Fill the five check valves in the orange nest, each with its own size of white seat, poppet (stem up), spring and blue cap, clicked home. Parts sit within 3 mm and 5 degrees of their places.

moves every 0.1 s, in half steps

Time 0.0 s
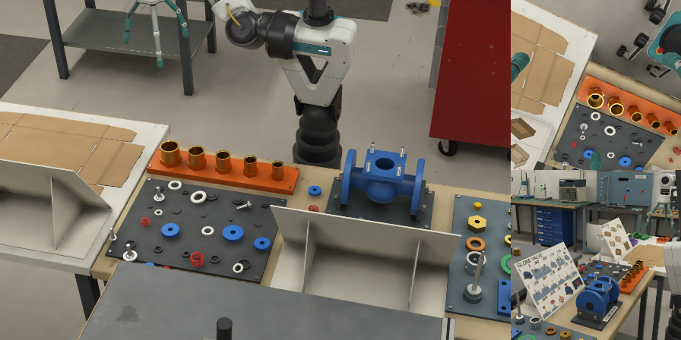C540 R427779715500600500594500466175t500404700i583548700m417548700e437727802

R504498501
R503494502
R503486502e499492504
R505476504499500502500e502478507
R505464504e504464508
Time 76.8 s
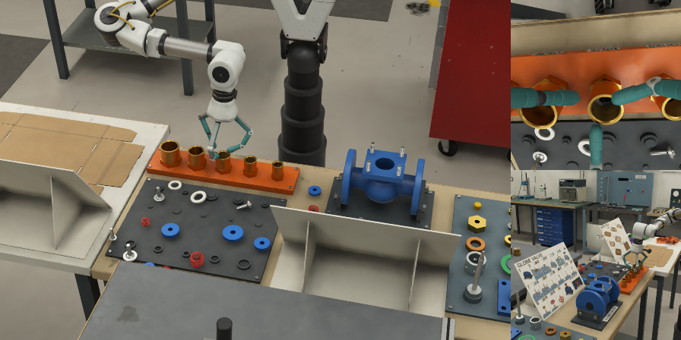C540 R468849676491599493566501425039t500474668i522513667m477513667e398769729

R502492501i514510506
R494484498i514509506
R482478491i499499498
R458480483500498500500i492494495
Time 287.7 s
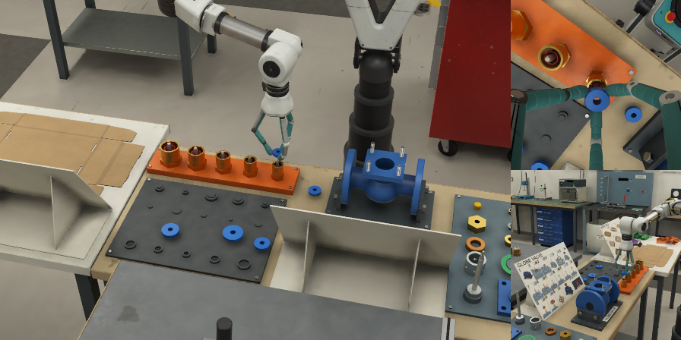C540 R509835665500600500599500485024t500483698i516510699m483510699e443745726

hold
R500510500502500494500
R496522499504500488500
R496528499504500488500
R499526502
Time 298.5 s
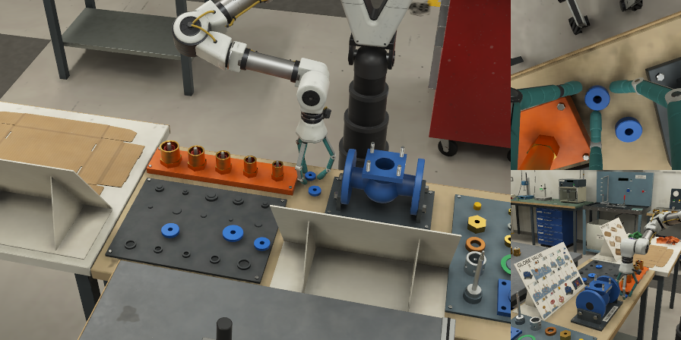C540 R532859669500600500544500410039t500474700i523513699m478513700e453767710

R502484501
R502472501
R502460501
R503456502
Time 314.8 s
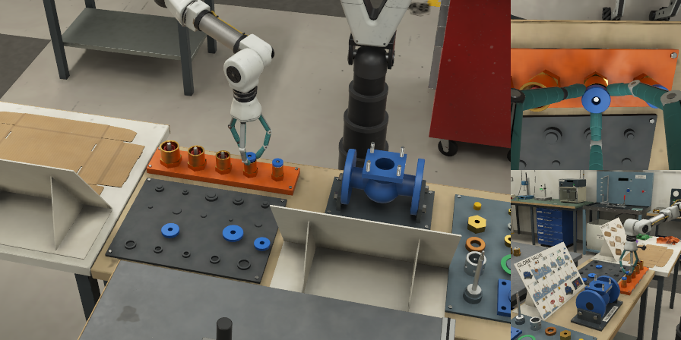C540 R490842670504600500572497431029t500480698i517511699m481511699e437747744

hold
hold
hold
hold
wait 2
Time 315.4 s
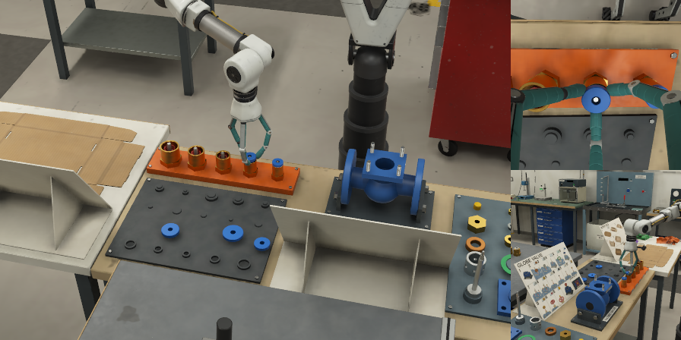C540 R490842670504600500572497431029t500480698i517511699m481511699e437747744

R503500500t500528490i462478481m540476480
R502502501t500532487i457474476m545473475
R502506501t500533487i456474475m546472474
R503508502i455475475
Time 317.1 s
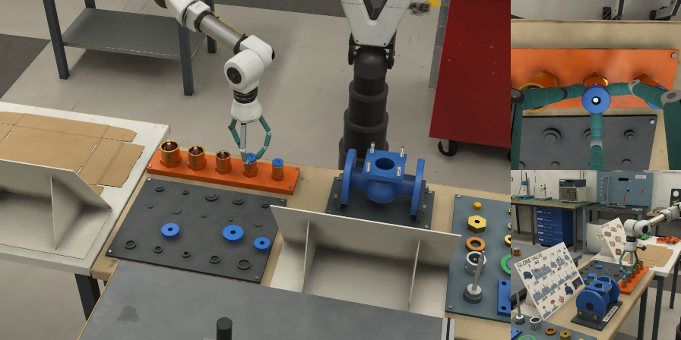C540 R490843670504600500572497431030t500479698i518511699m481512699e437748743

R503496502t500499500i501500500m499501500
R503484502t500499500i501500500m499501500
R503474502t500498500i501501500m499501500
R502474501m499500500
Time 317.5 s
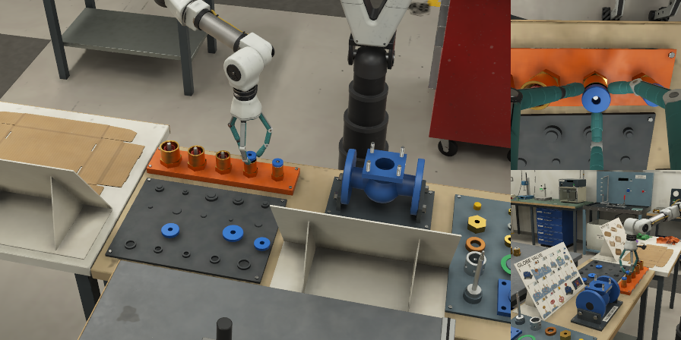C540 R490840670504600500572497431035t500476698i521512699m479514699e437747744

hold
Rt500499500i502501500m499500500
Rt500498501m498500500
Rt500498501i502501500
Rt500500501i498499500m502498500
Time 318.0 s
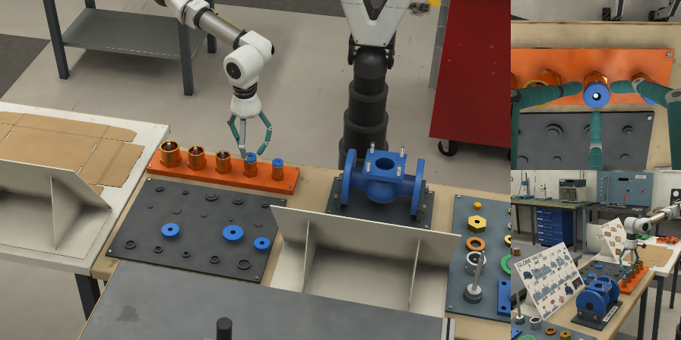C540 R490839670504600500572497431040t500474699i523513699m477513699e437747744

Rt500507500i493496500m507496500
Rt500511500i490494500m510494500
Rt500501500i499499500m501499500
Rt500505498i493496497m508495497
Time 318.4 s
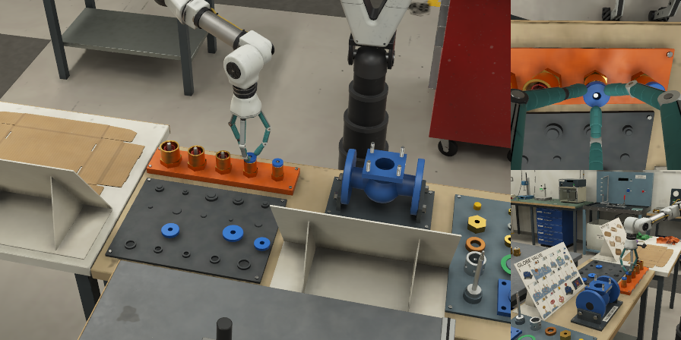C540 R490839670504600500572497431024t500481699i515509699m484509699e437747744

Ri493496497
Rt500507499i492495498m509495498
R503502502i495497499m505497499
R502508501t500505499i495497499m505497499
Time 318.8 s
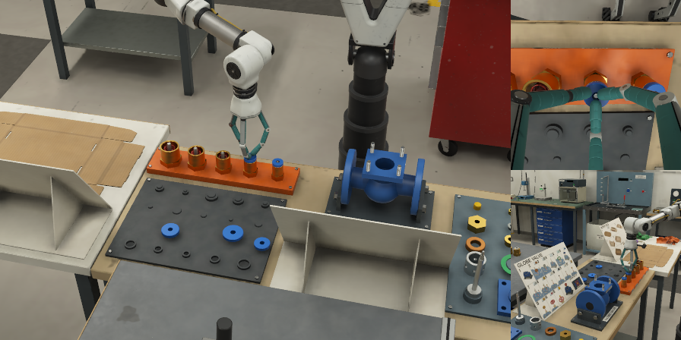C540 R490839670504600500572497431007t500487698i507504696m493504697e437747744

R502510501t500506498i494497498m506497498
R502498501t500507498i494496498m507496498
Rt500507499i493496498m507496498
Rt500506499i491496497m508496497
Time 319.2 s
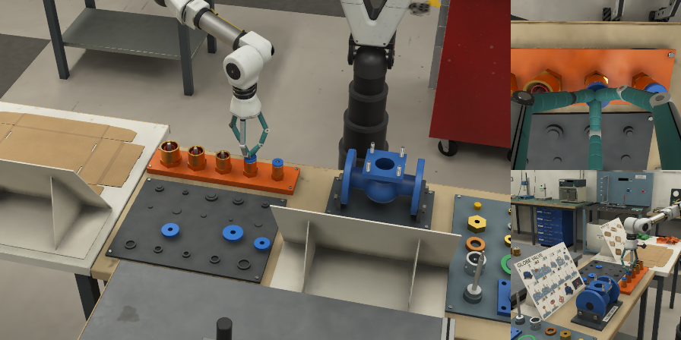C540 R490840670504600500572497431000t500493696i505502696m495502696e437747744

Rt500508498i489495496m510495496
Rt500509497i488494495m512494495
Rt500493503i507505503m493505503
Ri508505503m492505503
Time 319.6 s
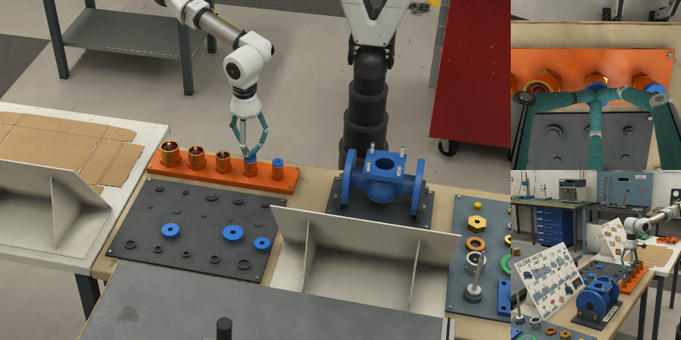C540 R490839670504600500572497431003t500492697i507504698m493503697e437747744

Ri506504503m494504503
Rt500495502m496503502
Rt500495502i501501501m497502502
Ri502501501m496503502
Rt500495502
R503506502i501501500
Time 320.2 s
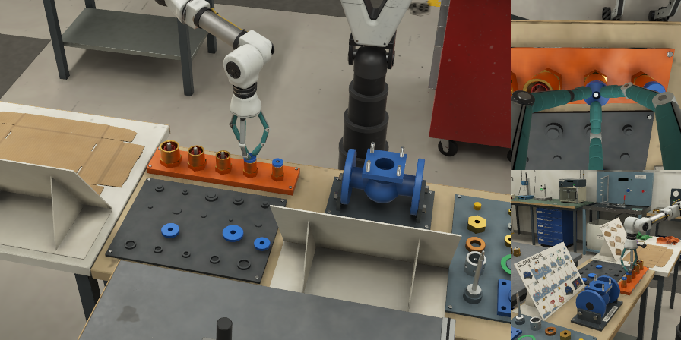C540 R490839670504600499572497431013t500487699i512507700m489506700e437747744

R504510501m497502501
R504516501m497502501
R504522501
R502526501m496503501
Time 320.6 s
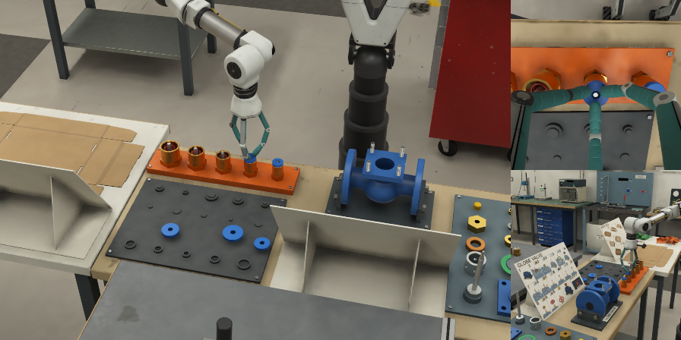C540 R490839670503600499572497431013t500486699i512506699m489505699e437747744

R502530501
R502534501m496503502
R502536501
Ri500500501m496504502
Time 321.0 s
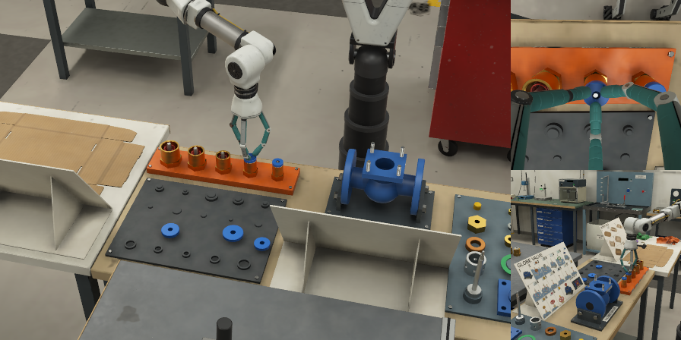C540 R490839670503600499572497431013t500487698i512507699m489506699e437747743

R502536501
Rt500497503
Rm496504503
hold
R502534501t500490504i505503502m490507503
R502524501t500483503i511507501m484511502
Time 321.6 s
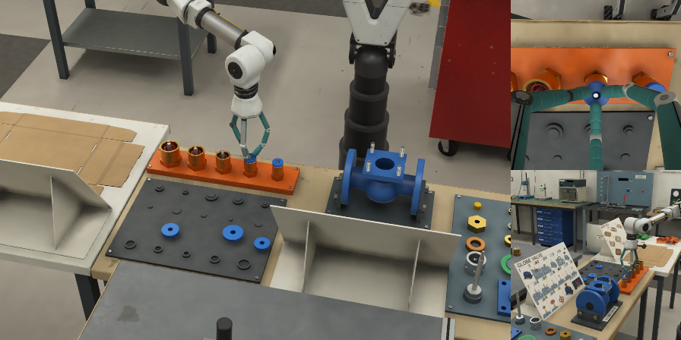C540 R490839670503600499572497431014t500487699i512507699m488507699e437747743

R502512501t500474503i518511501m476515502
R502500501t500469503i521513501m474516502
R499488502t500468503i509505500m493503499
R503472490t500497499i500499500m505496499
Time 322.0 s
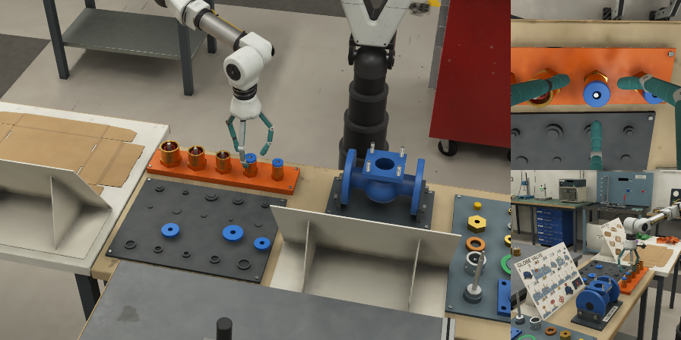C540 R489839669504600500572497431068t500455701i531519700m466520700e437747744

R508470473t500510498i496497499m508495499
R511482443499498502500t500512499i497498500m505497500
R512498416499496502500
R514510393500494503500e524506403
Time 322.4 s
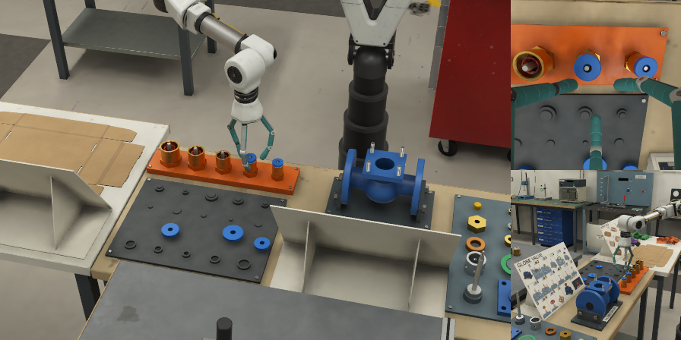C540 R491837659504600500573497432051t500468700i528516700m472516700e438747736

R516516381500492503500t500501500
R517520377500490503500
R518520375499490502500
R517522377498490503500
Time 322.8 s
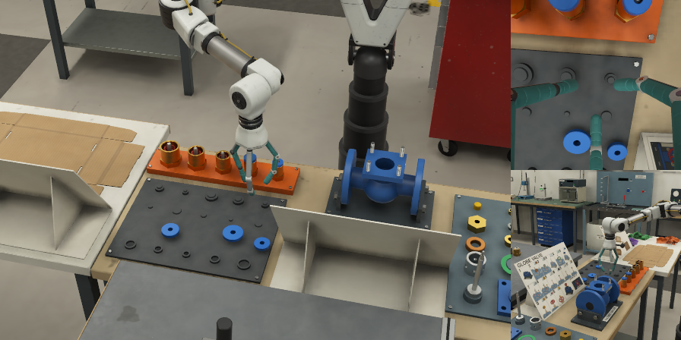C540 R494841637502600501577499436051t500468700i528516700m472516700e446749716

R515520375498492503500e557514403
R515520375498492503500e564512403
R515520378498492503500e571510404
R515518388498490503500
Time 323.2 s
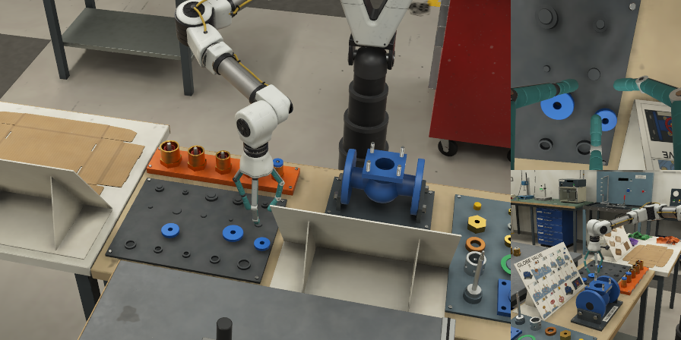C540 R496845612501600501581500441051t500468700i528516700m472516700e461752694

R513516404498490503500
R509512426
R506508449499494502500
R504502472
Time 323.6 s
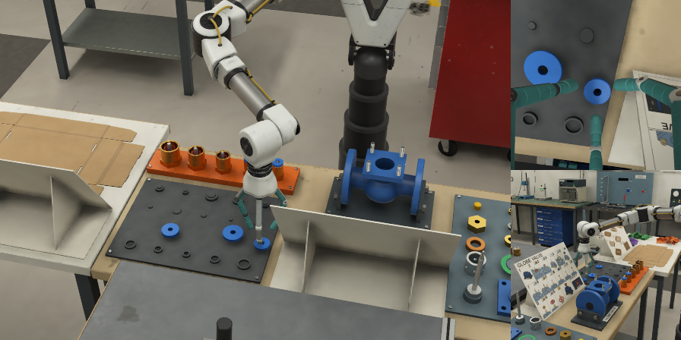C540 R498847601500600501583500444051t500468700i528516700m472516700e468754687

hold
hold
hold
hold
R503502502
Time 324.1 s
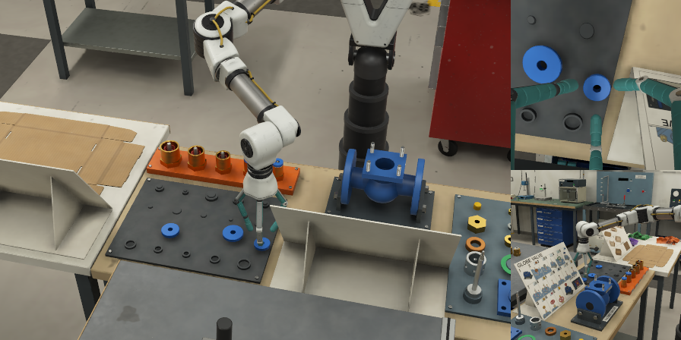C540 R498847601500600500583500445051t500468700i528516700m472516700e470754686

R503516502
R502534501
R502542501
R502540501
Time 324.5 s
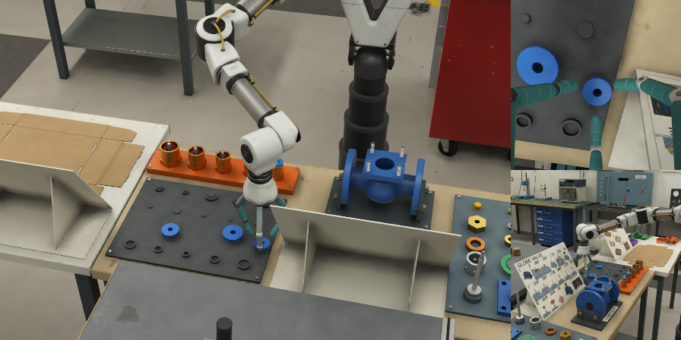C540 R497852601500600500583500445051t500468700i528516700m472516700e471757686

R502528501
R503520502
hold
hold
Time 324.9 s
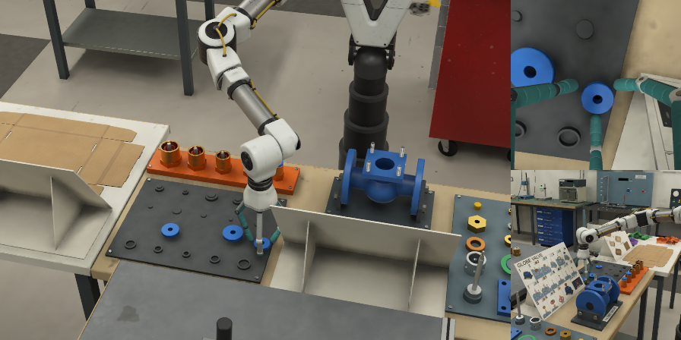C540 R498857601500600500583500445051t500468700i528516700m472516700e472759686

R502498501
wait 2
Rt500506500i495497500m505497500
Rt500511500i490494500m510494500
Rt500504499i494497499m506496499
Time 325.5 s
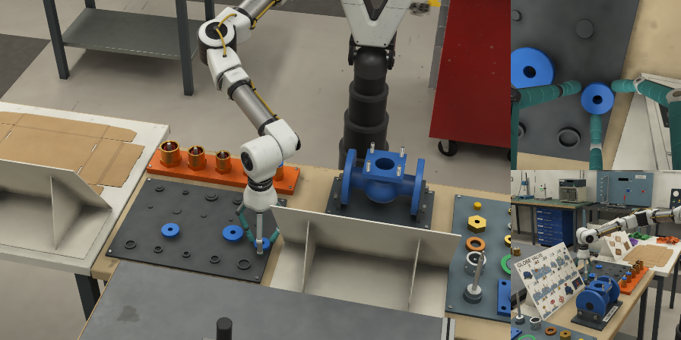C540 R497857601500600500583500445039t500475700i523513700m477513700e472759686

Rt500511497i484491495m516491495
Rt500521492i472484488m528484488
Rt500527490i466481485m534481485
R503494502
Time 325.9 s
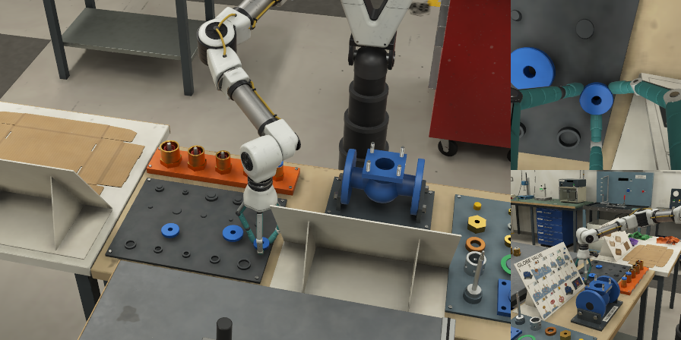C540 R497857601500600500583500445035t500477698i521512699m479513699e472759686

R503486502t500524492m533479485
R500476507
R497466518
R488462539e461476531
